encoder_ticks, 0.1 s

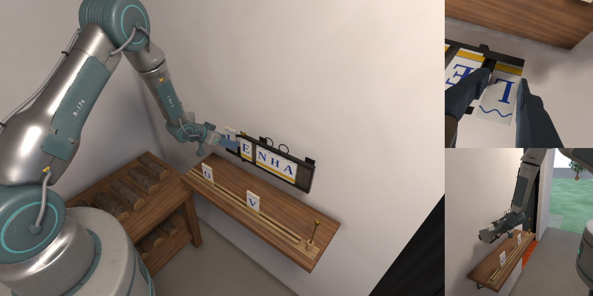R joints -24 53 112 26 -37 -8, 663 209 207, 77 5 -64, -7 100 0, 54. Torso joints 382. Camera 162 -441 840, 46 62 -64, 76 -64 -7
1775,2653,3326,2347,1625,1954,54,382

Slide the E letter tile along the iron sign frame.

1788,2662,3328,2326,1616,1962,42,382
